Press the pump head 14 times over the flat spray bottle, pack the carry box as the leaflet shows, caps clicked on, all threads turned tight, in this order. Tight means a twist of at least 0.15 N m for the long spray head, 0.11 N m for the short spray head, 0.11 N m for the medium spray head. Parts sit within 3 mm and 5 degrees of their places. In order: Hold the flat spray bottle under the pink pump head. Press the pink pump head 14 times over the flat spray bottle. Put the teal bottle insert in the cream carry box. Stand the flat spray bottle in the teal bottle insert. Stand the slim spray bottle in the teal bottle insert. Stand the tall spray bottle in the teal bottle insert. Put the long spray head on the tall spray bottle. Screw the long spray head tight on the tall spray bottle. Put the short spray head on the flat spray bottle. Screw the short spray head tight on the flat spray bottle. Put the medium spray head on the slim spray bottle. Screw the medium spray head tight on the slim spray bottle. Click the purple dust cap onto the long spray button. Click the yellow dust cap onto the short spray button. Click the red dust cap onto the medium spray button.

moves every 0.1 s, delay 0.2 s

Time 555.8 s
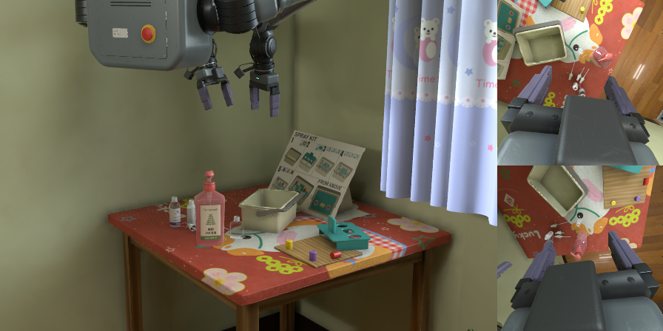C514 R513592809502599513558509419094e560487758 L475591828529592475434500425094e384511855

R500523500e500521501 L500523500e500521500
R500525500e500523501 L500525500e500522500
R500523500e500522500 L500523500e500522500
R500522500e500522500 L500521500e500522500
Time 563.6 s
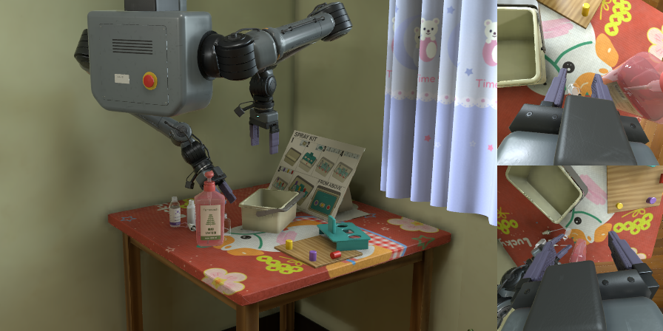C514 R512622809502599513558509419094e560517758 L480671817559571462447500415046e375579843

L491500506500493500500
L495500504500496500500
L498500502500498500500
L499500501
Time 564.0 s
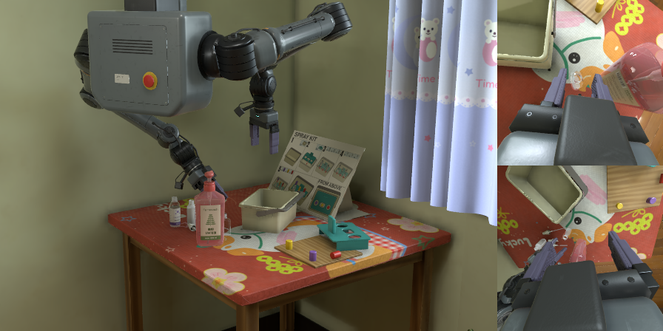C514 R512622809502599513558509419094e560517758 L475671820564571470458500409046e368579842

hold
hold
hold
L504509498
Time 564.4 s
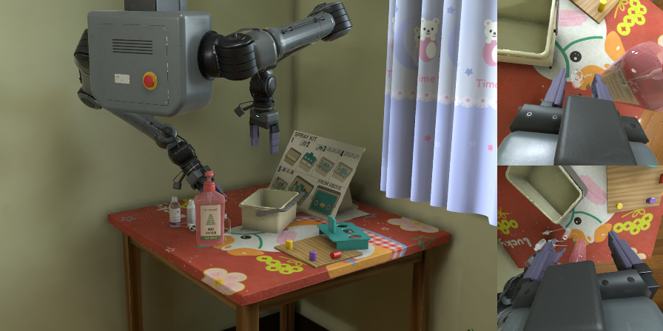C514 R513622809502599513558509419094e560517758 L475671820564571471459500409046e367579841

L508517496
L510519495e515510497
L508517497e513508497
L507514498e510508497
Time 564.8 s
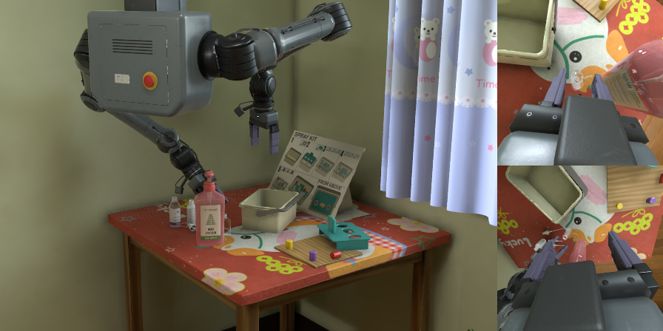C514 R513622808502599513558509419094e560517758 L477676819564571471459500409046e370582841

L506512497e509508496
L503508498e505505497
Le501501499
hold
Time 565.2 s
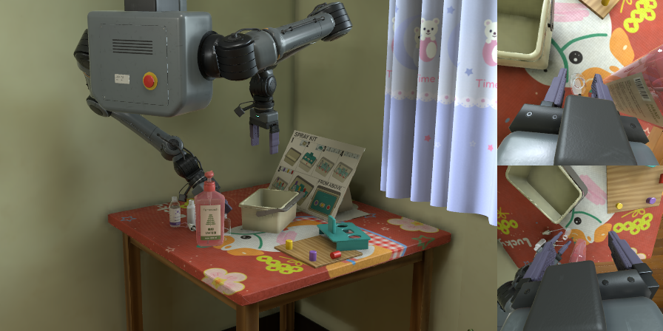C514 R513622808502599513558509419094e560516758 L480682818564571471459500409046e376586839

L500500500500500499460
L500500500500500499460
L500500500500500500460
hold
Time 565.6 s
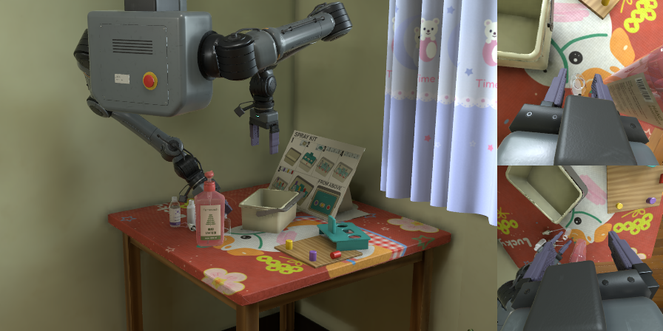C514 R513622809502599513558509419094e560517758 L480682818565570471459500409046e375586839

hold
L500500500500500500468
hold
hold
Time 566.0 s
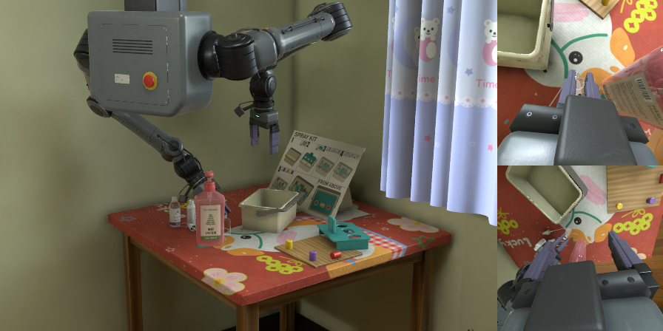C514 R513622809502599513558509419094e560517758 L480682818565570471459500409018e376586839

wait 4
R485502496501493499460 L500483500
R471504491502486497460 L499467500501503501500
R465504490502483497460 L497468500504509503500
R466504490502483497500 L497476498507513504500
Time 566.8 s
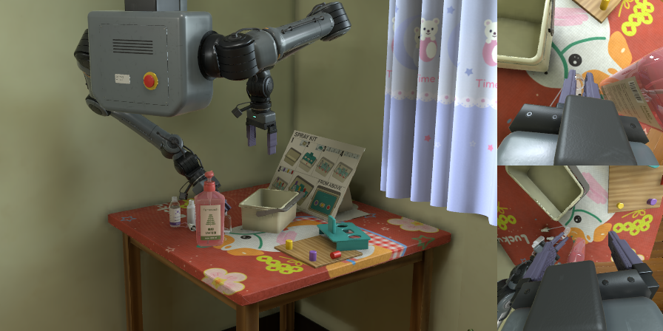C514 R506623806503599515567509426094e557517761 L480675818564571470457501410017e373582841

R466504490502483497500 L498483497508516504500e513479513
R465504490502483497500 L496489498508517504500e517480512
R466504490502483497500 L496491499507517504500
R466505490502484496463 L496491498507516504500
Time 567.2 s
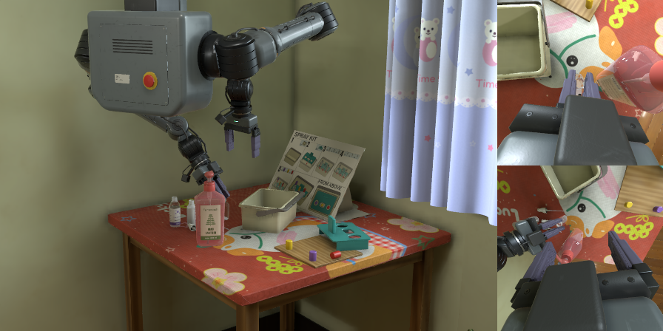C514 R491624802503598519584507446087e548517771 L479667817552578466438508422017e378574846

R466505490502484496500 L497491498507516504500
R466504490502484496500 L496491499506517504500
R470503491502486497500 L497490498505517504500
R475503492502488497500 L496490498505517504500
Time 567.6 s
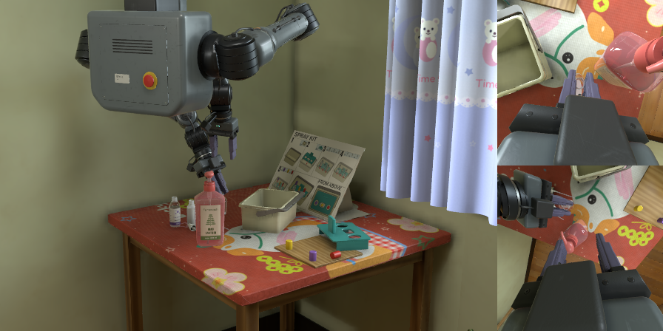C514 R476626798504597523595503469054e534518781 L477663817538584463420511441017e385567850

R483502495501491498500 L496491499505518503500
R490501497500495499500 L496491499504518503500
R495500499500497499500 L497490499503517504500
R497500499 L497490498503518504500e524483501
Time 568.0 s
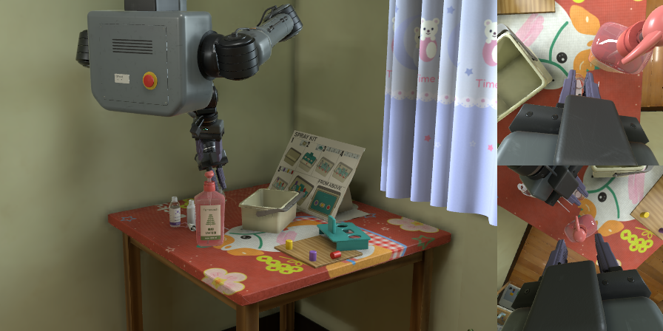C514 R468627795504597525598500483050e525519786 L475658816524589460407510466017e394560851

L496490498502518503500e524481501
L496490499501518503500
L496490499501518503500
L497489499501518503500
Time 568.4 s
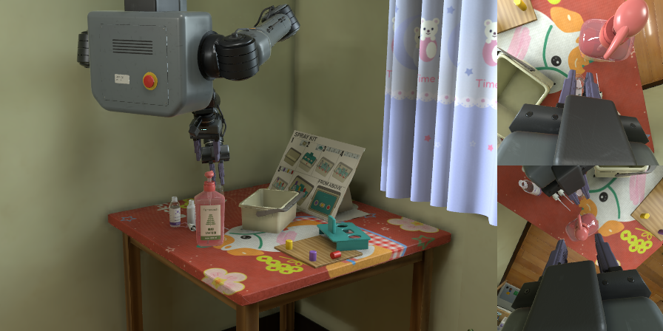C514 R467627795504597525599500484050e524519786 L473654815508591459400506493017e404553852

L497491499500516503500
L497493499500513503500
L497495499500509502500
L499497500500505501500
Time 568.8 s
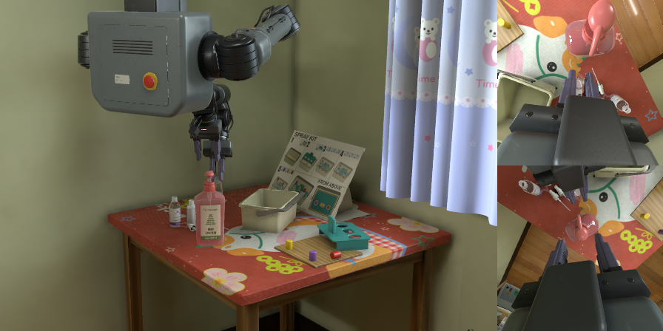C514 R467627795504597525599500484050e524519786 L472650815494591459401501517017e412548850

L499498500500503500500
L500499500
hold
hold
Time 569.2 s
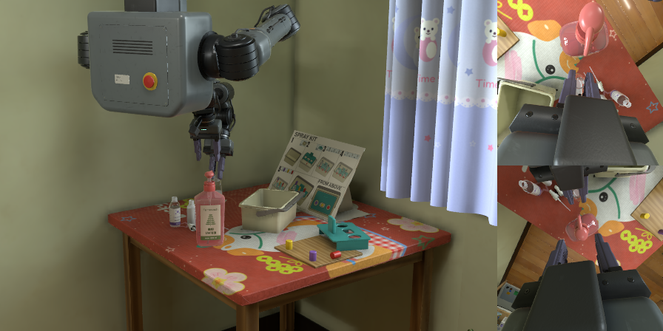C514 R467627795504597525599500484050e524519786 L472649815491591460403501522017e414546850

hold
R500505500500500500460 L498499491
R500509500501500500460 L496498482500499500500
R500511500501500500460 L495498481500498500500
R501511501500500500500 L496498484500498500500
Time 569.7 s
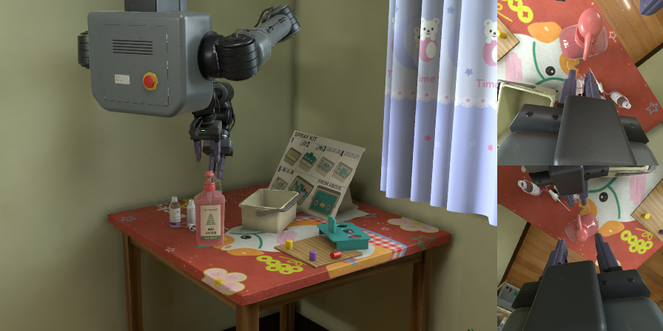C514 R467629795504597526599500484050e524520787 L471649811492591460402501522017e413547850

R501510501500500500464 L497499488
R500510500 L498499490500499500500
R500510500 L499499494
R500509500
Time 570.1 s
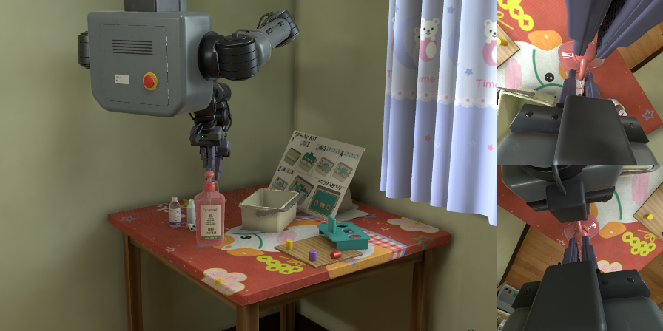C514 R467634795504597526599500484010e523524788 L469648805493591460402501519017e412548850

R500506501 L500500500
R500502500
hold
hold
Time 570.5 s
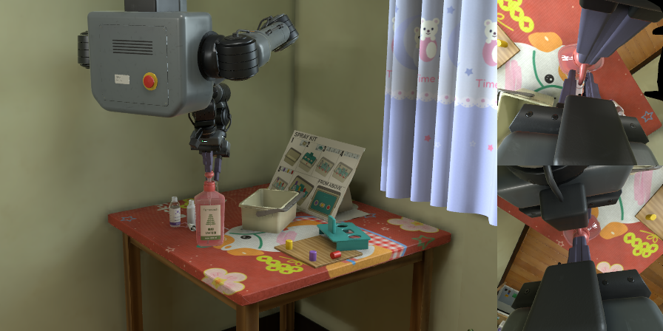C514 R467637795504596526599500484000e523526788 L469648805493591460402501519017e412548850

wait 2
R500506500
R500511500
R500513500
R500514500
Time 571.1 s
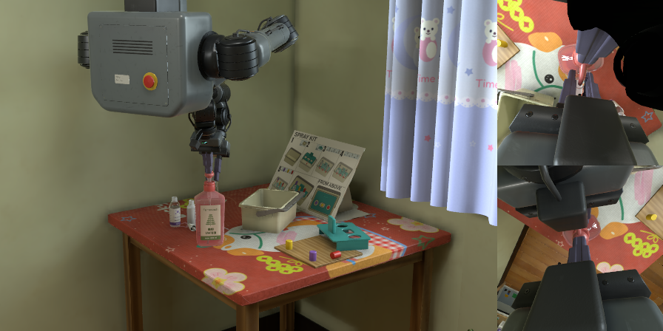C514 R467639795504596526599500484000e523528788 L469648805493591460402501519017e412548850

R500511500
hold
hold
hold
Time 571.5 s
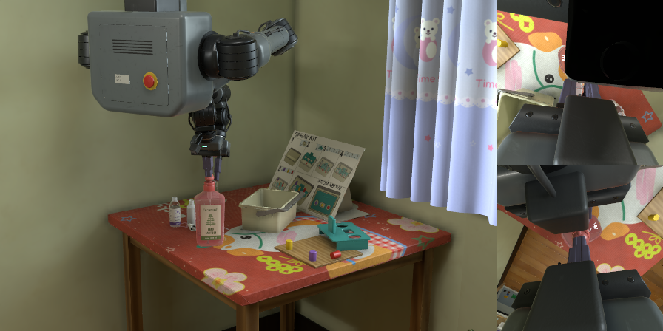C514 R467641795504596526599500484000e523529789 L469648805493591460402501519017e412548850

R500496500
R500487500
R500490500
R500498500
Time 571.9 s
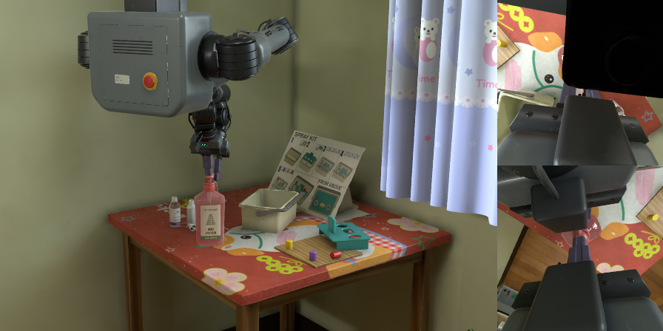C514 R467638795504597526599500484000e523527788 L469648805493591460402501519017e412548850

R500505500
R500510500
R500512500
R500514500
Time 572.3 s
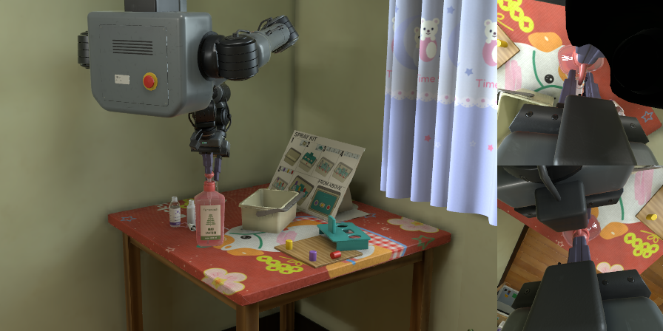C514 R467639795504596526599500484000e523528788 L469648805493591460402501519017e412548850

R500511500
R500505500
R500496500
R500487500e501486498
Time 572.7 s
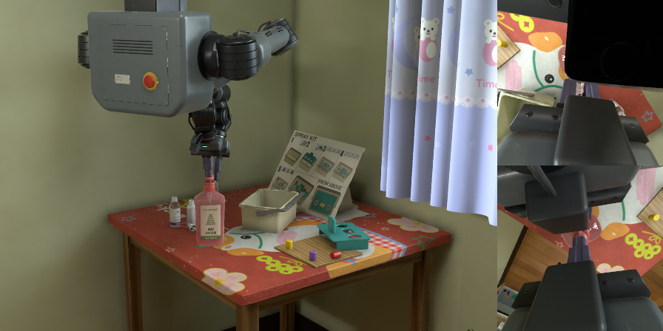C514 R467641795504596526599500484000e523530789 L469648805493591460402501519017e412548850

R500490500
R500498500
R500505500
R500510500
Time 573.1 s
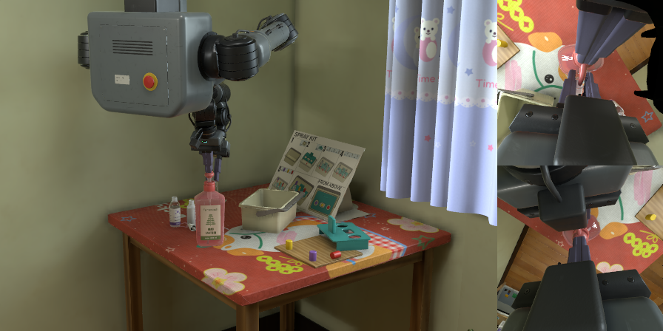C514 R467637795504597526599500484000e523526788 L469648805493591460402501519017e412548850

R500513500
R500514500
R500511499
R500506499
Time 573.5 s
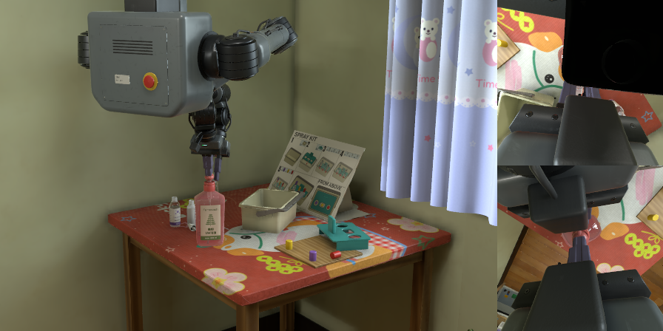C514 R467641795504596526599500484000e522529789 L469648805493591460402501519017e412548850

R500496499
R500487499
R500491500
hold
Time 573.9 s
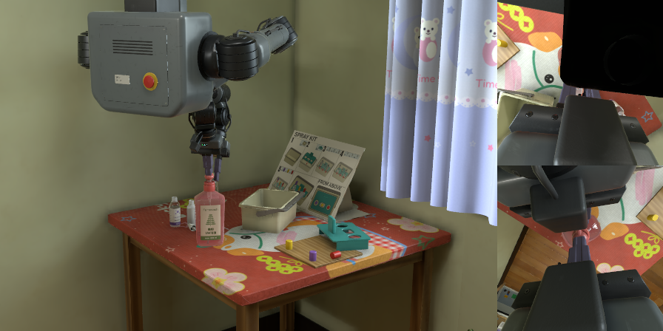C514 R468638795504596526599500484000e523526788 L469648805493591460402501519017e412548850

R500505500
R500510500
R500513500
R500514500
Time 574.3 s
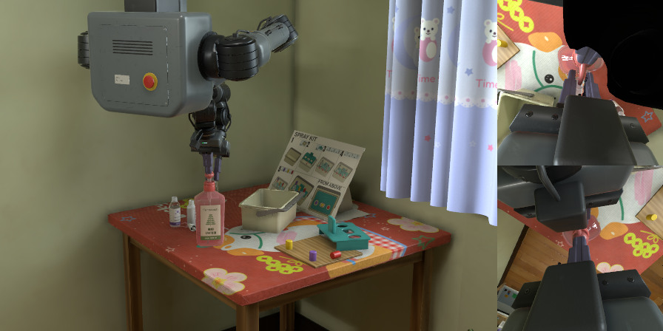C514 R467639795504596526599500484000e523527788 L469648805493591460402501519017e412548850

R500511499
R500506499
R500497499
R500487499
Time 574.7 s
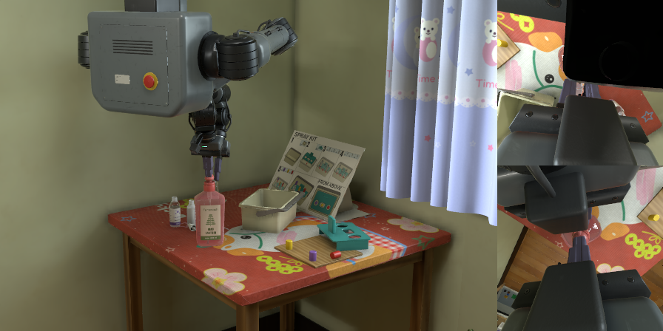C514 R467641795504596526599500484000e522529789 L469648805493591460402501519017e412548850

R500490500
R500498500
R500505500
R500510500
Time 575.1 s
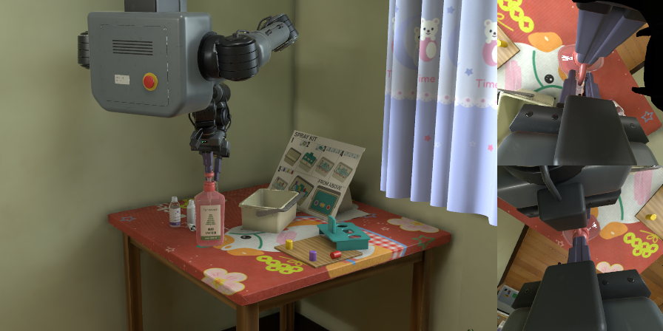C514 R467637795504597526599500484000e523526788 L469648805493591460402501519017e412548850

R500513500
R500514500
R500511500
R500506500
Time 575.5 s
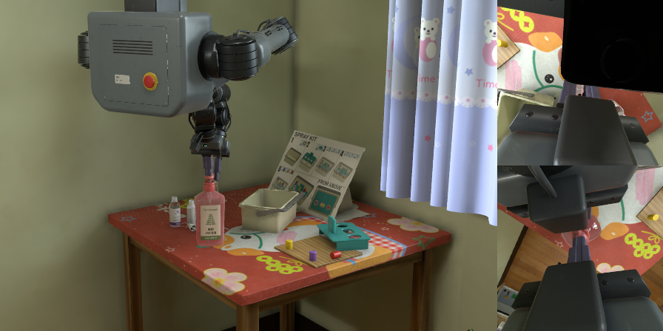C514 R467641795504596526599500484000e522529789 L469648805493591460402501519017e412548850

R500496500
R500487500
R500490500
R500498500
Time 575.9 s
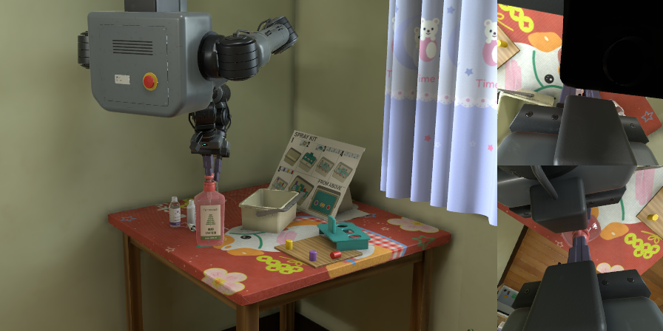C514 R468638795504597526599500484000e523527788 L469648805493591460402501519017e412548850

R500505500
R500510500
R499513500
R500514500
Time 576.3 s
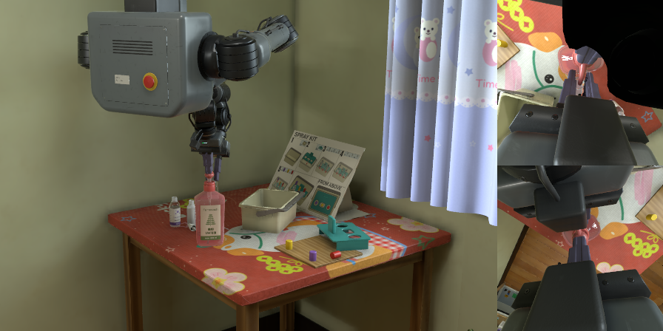C514 R468638795504597526599500484000e523527788 L469648805493591460402501519017e412548850

R500511500
R500506500
R500497500
R500487500
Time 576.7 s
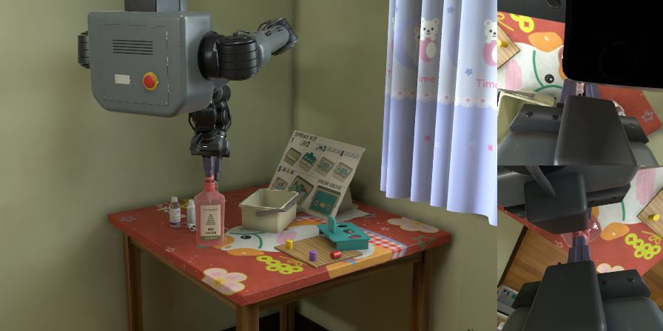C514 R468641795504596526599500484000e522529789 L469648805493591460402501519017e412548850

R500490500
hold
R499505500
R500510500
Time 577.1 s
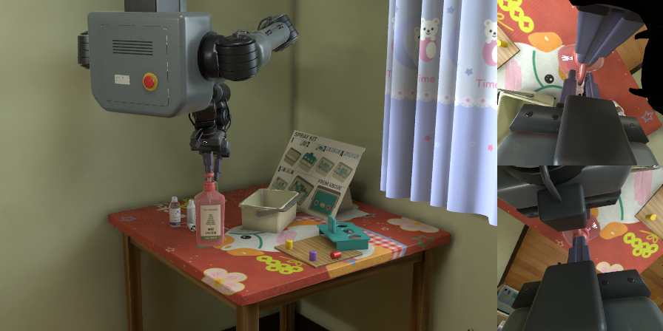C514 R467637795504597526599500484000e523526788 L469648805493591460402501519017e412548850

R500513500
R500514500
R500511500
R500500500500500500510
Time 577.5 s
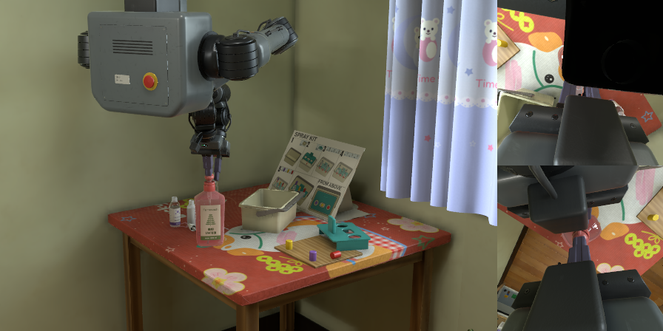C514 R467641795504596526599500484000e523529789 L469648805493591460402501519017e412548850

R500502500500500500505
hold
hold
hold
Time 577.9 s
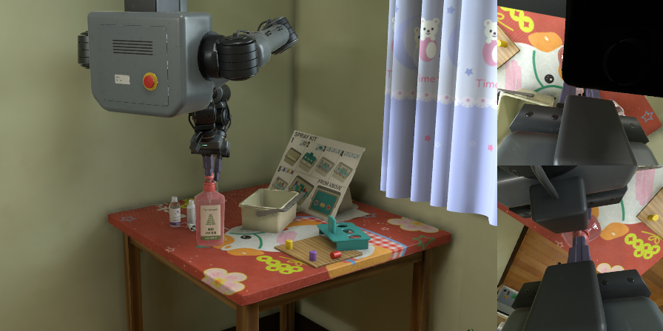C514 R467640795504596526599500484000e523528789 L469648805493591460402501519017e412548850

hold
R499495500
R499488500
R501492500
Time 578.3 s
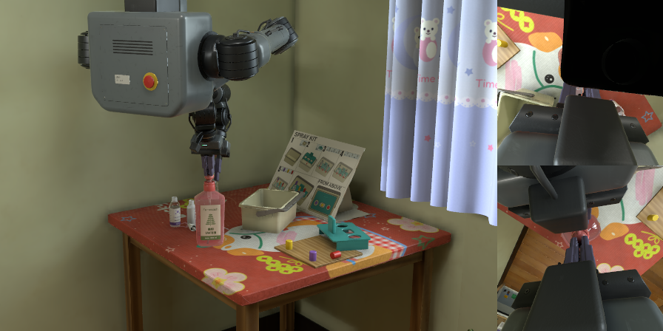C514 R467639795504596526599500484001e523527788 L469648805493591460402501519017e412548850

R500497500
R500499500499500500500
hold
hold
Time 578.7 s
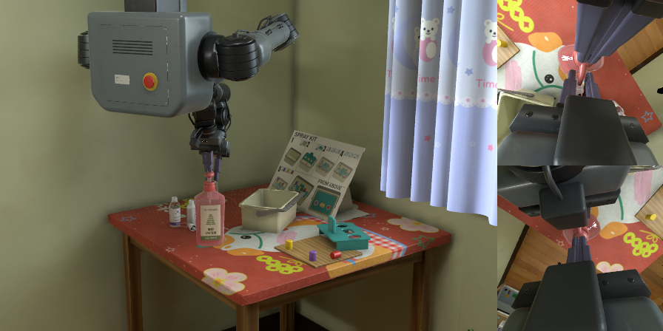C514 R467636795504597525599500484000e523526788 L469648805493591460402501519017e412548850

hold
R499501500
R500502501501500500500
R500502500
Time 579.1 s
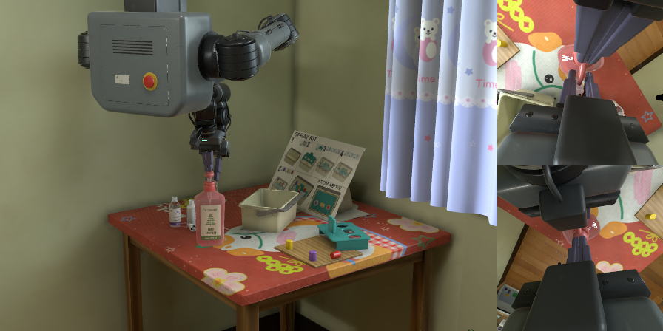C514 R467636795504597525599500484000e523526788 L469648805493591460402501519017e412548850

R500502499
R500506500
R500511501
R500513500
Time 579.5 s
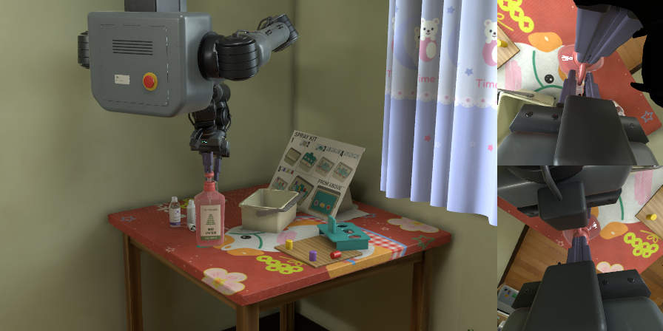C514 R467638795504596526599500484000e523527788 L469648805493591460402501519017e412548850

R500514500
R500511500
R500506500
R500496500
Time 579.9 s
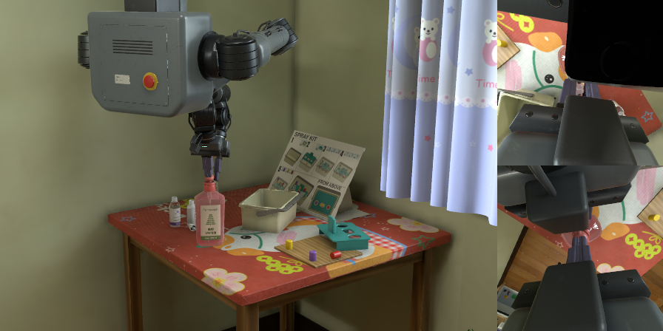C514 R467641795504596526599500484000e523529789 L469648805493591460402501519017e412548850

R500487500
R500491500
hold
R500505500
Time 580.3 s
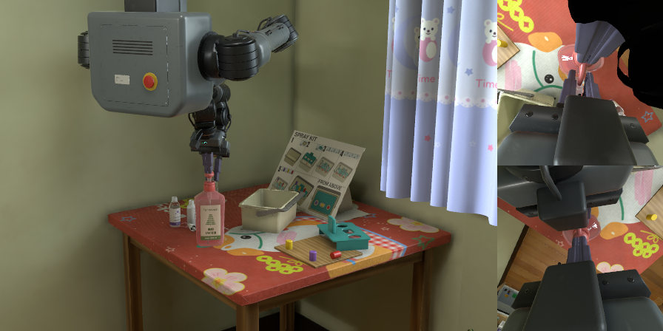C514 R467637795504596526599500484000e523526788 L469648805493591460402501519017e412548850

R500510500
R500513500
R500514500
R500511500
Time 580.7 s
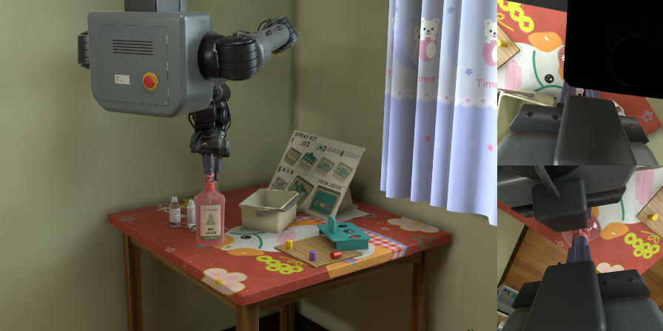C514 R467640795504596526599500484000e523529789 L469648805493591460402501519017e412548850

R500506500
R500497500
R500488500
R500490500
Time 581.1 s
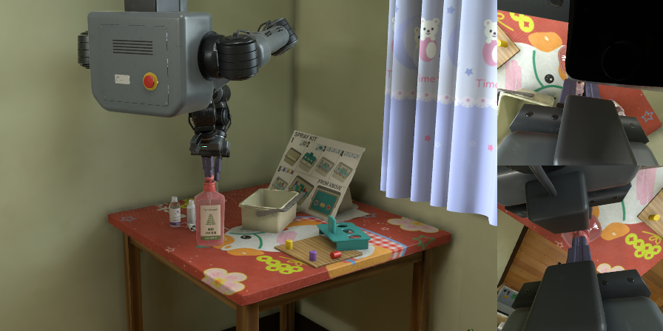C514 R467640795504596526599500484000e523528789 L469648805493591460402501519017e412548850

R500498500
R500505500
R500510500
R500513500
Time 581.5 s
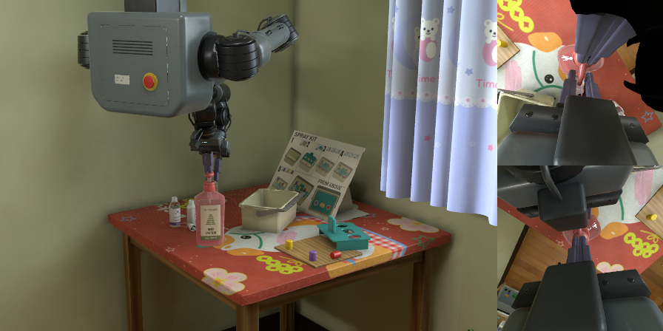C514 R467638795504596526599500484000e523527788 L469648805493591460402501519017e412548850

R500514500
R500511500
R500506500
R500497500
